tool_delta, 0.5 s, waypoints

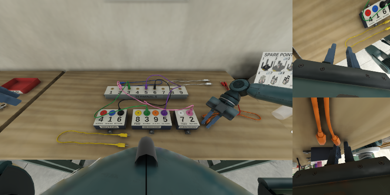R 282 416 232, -57 71 -42, 60 1 -80, 15. L -419 221 212, 22 94 25, 75 0 -66, 30. Base. Head 0 46. Camera 432, 0 72 70, 100 0 0

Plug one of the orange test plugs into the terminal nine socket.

R501503499495500495500 L500500500 B500500500 E501500
